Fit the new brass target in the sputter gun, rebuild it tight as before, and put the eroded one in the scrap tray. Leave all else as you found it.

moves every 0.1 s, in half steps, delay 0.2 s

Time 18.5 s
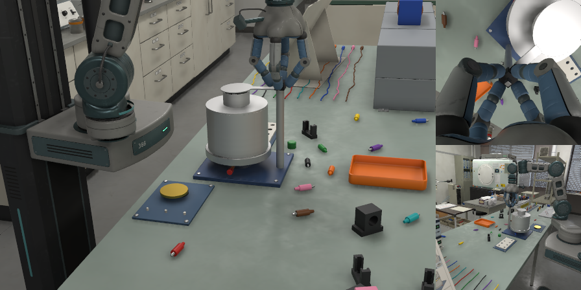C523 R530588542500600500527500596020t500480656i519500657m500519657r481500657e458520542

Rt500507497
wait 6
R497476500
R498454501
R499436513
R501434529
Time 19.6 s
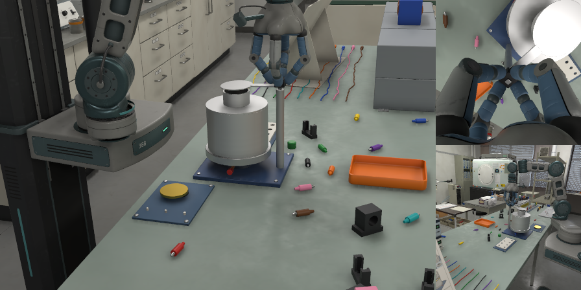C523 R530585542500600500527500596017t500482656i518500656m500518656r482500657e458520542

R504464546t500508497i486500493m500486493r515500493
R505498558t500509495i484500491m500484491r517500491
R505520561t500511495i482500490m500482490r519500490
R504528564t500511494i481500489m500481489r520500489
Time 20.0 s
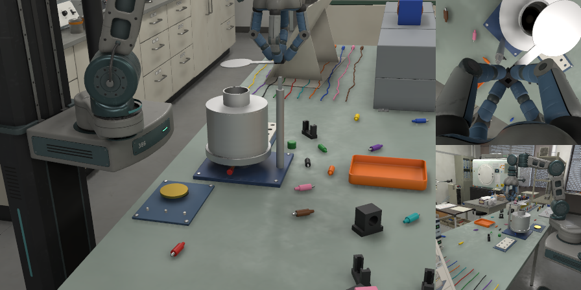C523 R530575549500600500527500596017t500482656i518500656m500518656r482500656e458519545

R507538574
R507546584
R507550591
R506550592
